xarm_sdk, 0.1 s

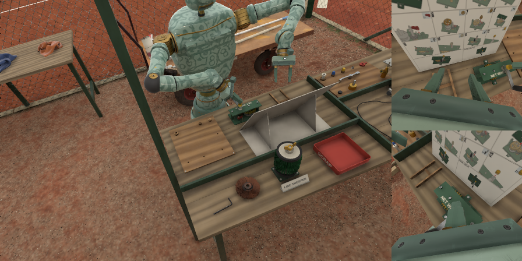R 456 10 111, 37 56 -74, 83 -55 1, 0. L 488 247 168, 52 -32 -79, -51 -86 1, 57. Base. Camera 1354 -483 1025, -66 16 -73, 39 91 -15
right.set_servo_cartesian([455.6, 10.4, 110.6, 179.5, -42.2, 56.9])
right.set_gripper_position(0)
left.set_servo_cartesian([487.5, 246.7, 167.6, 179.0, -37.5, -30.2])
left.set_gripper_position(441)
base.move(0.0, 0.0, 0.0)

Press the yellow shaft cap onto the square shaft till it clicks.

right.set_servo_cartesian([456.0, 9.5, 109.0, 179.5, -42.3, 56.9])
left.set_servo_cartesian([487.3, 246.5, 167.3, 179.0, -37.5, -30.2])
base.move(0.1, 0.2, 0.0)
